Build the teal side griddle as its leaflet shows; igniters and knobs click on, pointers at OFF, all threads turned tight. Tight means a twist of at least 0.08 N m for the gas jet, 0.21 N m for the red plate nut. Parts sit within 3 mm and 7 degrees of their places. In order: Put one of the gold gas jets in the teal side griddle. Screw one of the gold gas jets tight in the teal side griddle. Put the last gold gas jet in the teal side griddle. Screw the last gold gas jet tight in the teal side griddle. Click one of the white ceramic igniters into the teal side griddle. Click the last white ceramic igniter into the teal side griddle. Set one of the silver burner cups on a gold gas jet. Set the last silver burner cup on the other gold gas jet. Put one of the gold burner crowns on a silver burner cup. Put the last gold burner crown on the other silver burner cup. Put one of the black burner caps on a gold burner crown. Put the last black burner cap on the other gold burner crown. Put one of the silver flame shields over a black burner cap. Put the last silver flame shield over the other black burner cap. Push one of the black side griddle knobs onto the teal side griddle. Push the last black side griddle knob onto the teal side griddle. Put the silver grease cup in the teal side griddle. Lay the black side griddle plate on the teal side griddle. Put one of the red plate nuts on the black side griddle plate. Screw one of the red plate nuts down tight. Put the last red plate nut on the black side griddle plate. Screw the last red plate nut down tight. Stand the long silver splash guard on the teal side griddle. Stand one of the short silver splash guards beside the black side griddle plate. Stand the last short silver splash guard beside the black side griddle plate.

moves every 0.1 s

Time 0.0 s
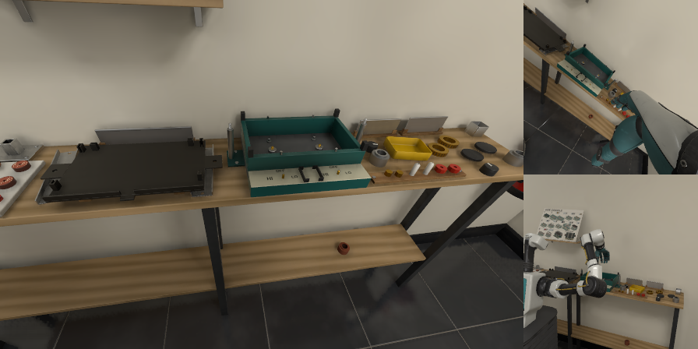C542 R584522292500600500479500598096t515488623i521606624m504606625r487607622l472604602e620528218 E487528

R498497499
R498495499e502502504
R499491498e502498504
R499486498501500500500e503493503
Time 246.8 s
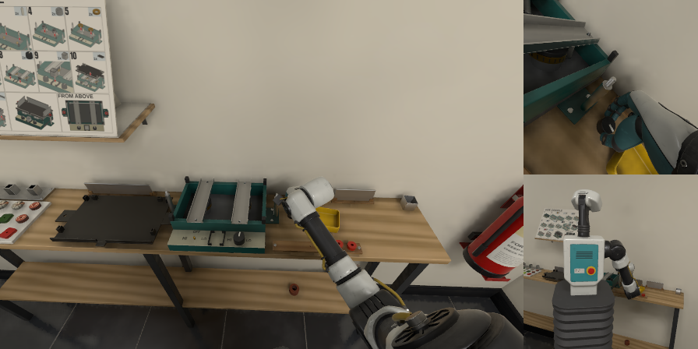C541 R526659386500600500478500598030t514524625i524569626m506569626r490540566l478539560e556626288 E472540

R499502499500500500500t505538484i497480493m500482492r500500497
Rt507549474i496474490m499476489r500500497l501500497
Rm499477489r500500497
Ri497473490m499476489r500500497l500500498
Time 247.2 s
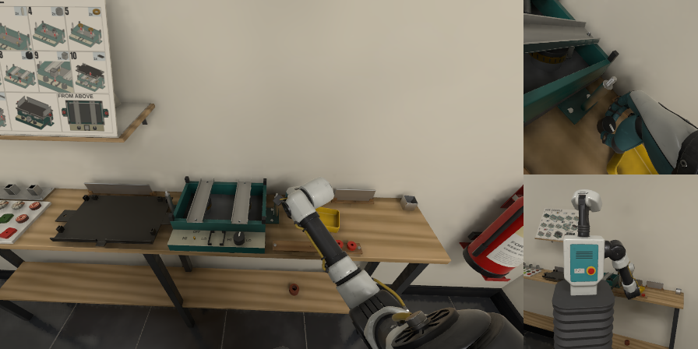C541 R526659386500600501478499598026t515526624i522568625m506567625r490540563l479539557e556626288 E472540

Rr500500497l500500498
Rt506547475r500500497l500500498
R499494499
R499479499r500501497l500501498
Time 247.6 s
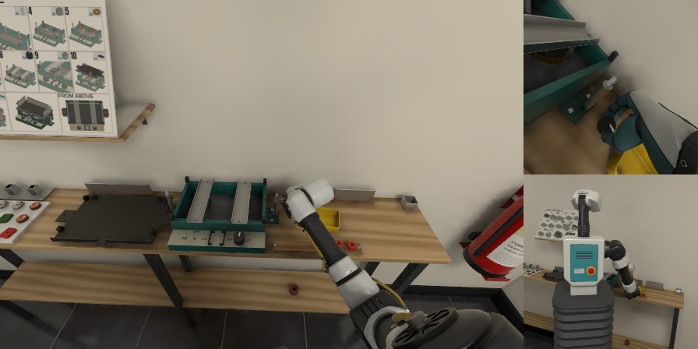C541 R526658386500600500478500598025t515527624i524567625m504567625r490540559l479540554e556626288 E472540

R495461502500498500500
R490448505501494500500
R483444509501490500500t506546475m501477489r500501499l500501498
R476446512501487500500
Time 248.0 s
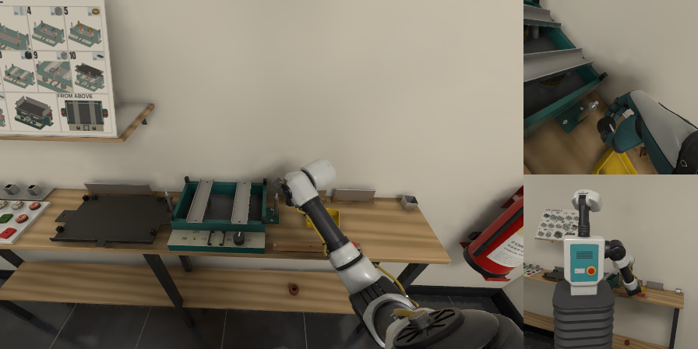C541 R522641388500600501471499596025t515527624i524567625m505567625r490541557l478541552e555622294 E472540

R471450515502485501500t505545476r500501499
R467454515502483501500
R466458512502481501500
R464464507502480502500i497474490r499502499
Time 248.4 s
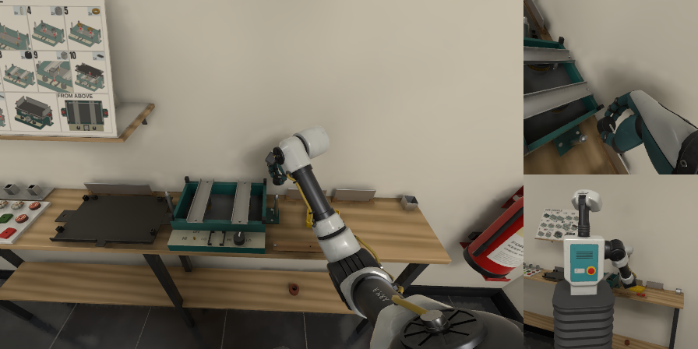C541 R510623394498600503450496586025t514527624i524567625m506567625r490542556l478541551e545616307 E472540

R463473501502480502500
R461482494502480502500t506544477i495476490
R461489489502480502500t507542479i493480492m499477489
R461495485502480502500t508539482i494482493m500479490
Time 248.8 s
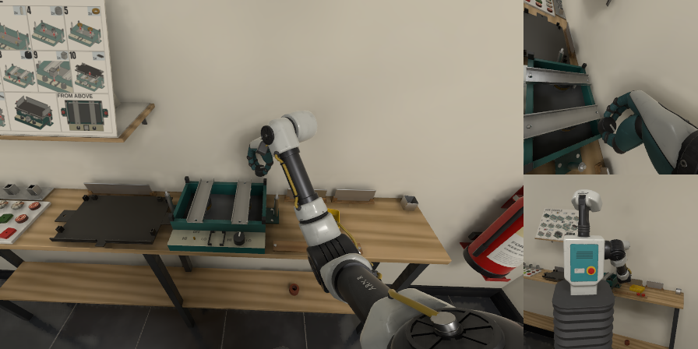C541 R495615393495600505428493569025t512527624i524565625m504568625r490543556l478542551e534612312 E472540

R461500482501480502500t508538483m501479491
R461505478501480502500
R461508476501480501500t507539482
R462509474501480501500
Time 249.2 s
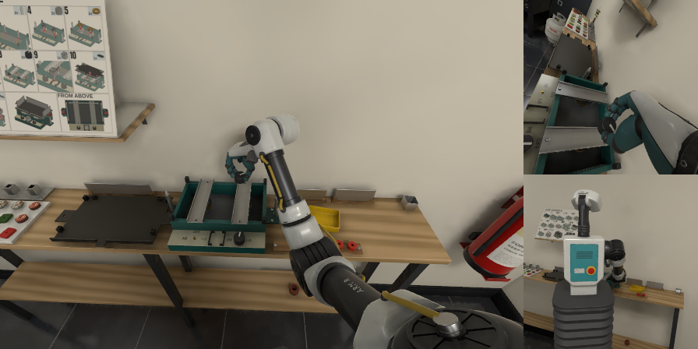C541 R479617385491600505412490546025t513527624i524566625m505568626r490543556l478542551e525613310 E472540

R464509475501479501500
R467510475501480501500
R469510476500480500500
R471510476500480499500
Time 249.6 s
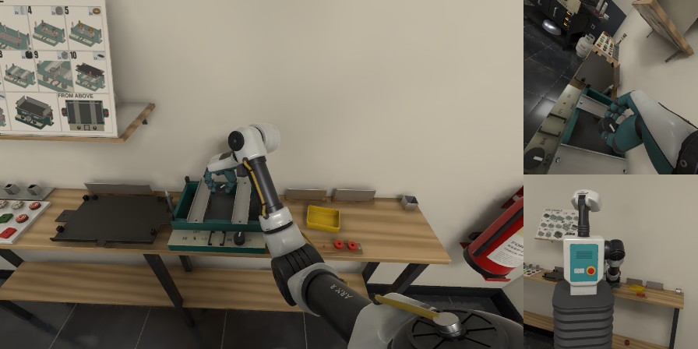C541 R466622376490599503403489520025t513527624i524566625m505568626r490543556l478542551e516614306 E472540

R473509477501480498500
R475510476501480498500
R479510477500480497500
R481510478500480497500
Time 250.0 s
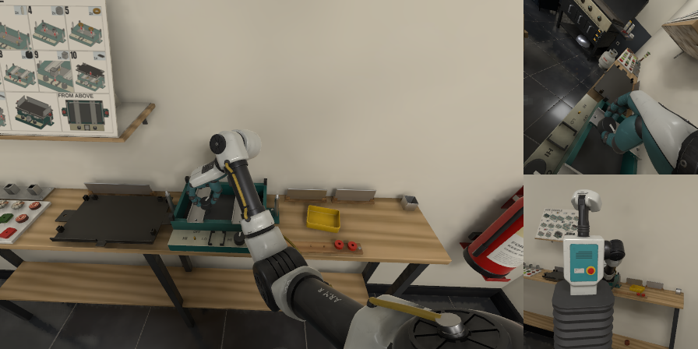C541 R456627367492600501401493492025t513527624i524566625m505568626r490543556l478542551e507613304 E472540

R482510478501480497500
R483510478501480497500
R485515479501481496500
R486526480500483496500t508539482i497479492m500479490
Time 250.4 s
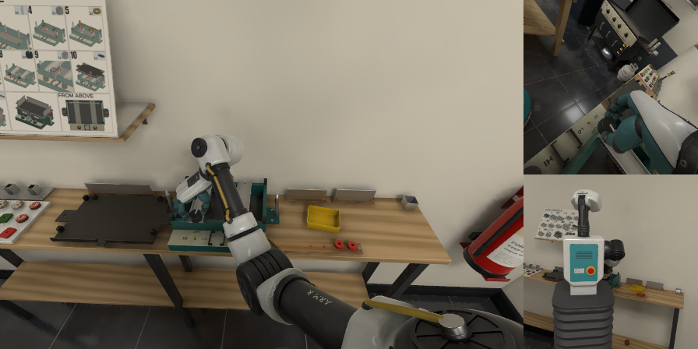C541 R450632359497600501406497465025t513527624i524566625m505568626r490543556l478542551e499611301 E472540

R489534484500487497500
R494534490500493499500
R498524496501497500500
R499512498
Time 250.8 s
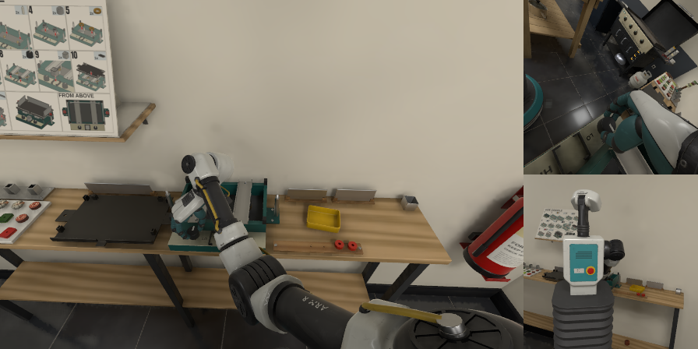C541 R447645355499600501412500453025t515527624i525566625m506567625r490543556l478542551e497612298 E472540

Rt506536484i496481493m500481491
R499499499t505529490i496485495m500485494
Rt504528490
Rt504529490
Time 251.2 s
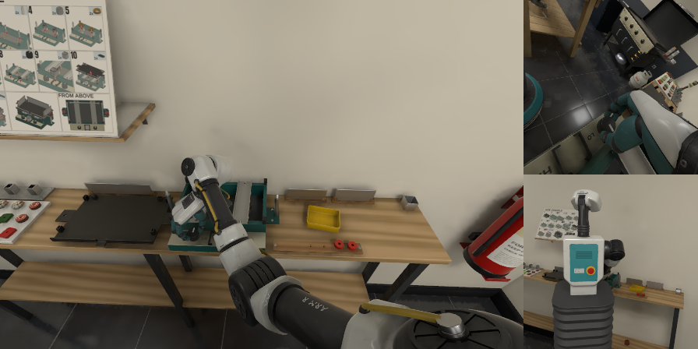C541 R447646355499600501412500453026t516526624i525566625m505567625r490543556l478542551e497612298 E472540

Rt503531488
Rt504534487i497483494m500484493
Rt504535486i497482494m500483493
R500499499499500500500m500483492
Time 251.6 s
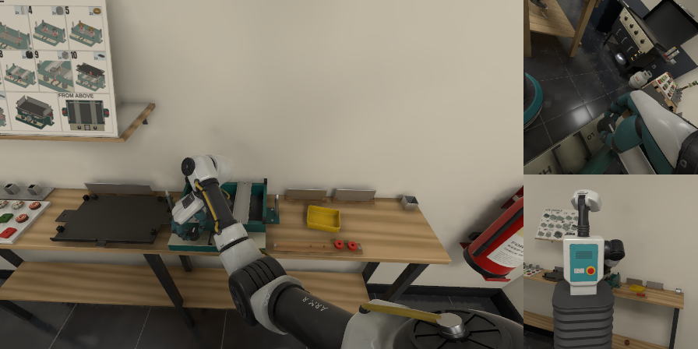C541 R447646355499600501412500453025t516526624i525566625m505567625r490543556l478542551e497612298 E472540

R500499499496497502500i496481493
R501500500494494505500
R501502500495495504500
R501504499
